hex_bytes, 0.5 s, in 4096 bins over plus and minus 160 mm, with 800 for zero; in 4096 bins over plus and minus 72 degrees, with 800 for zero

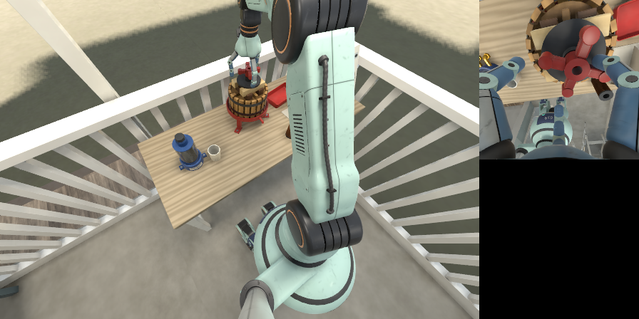R 30 427 624, -1 100 -1, 99 1 -14, 108, tips 0 -62 147, 55 27 146, -54 31 147. Base. Camera 714, 0 89 46, 100 0 0

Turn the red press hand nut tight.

5B36318108008008003C18008008007EC81F808800800800800800800
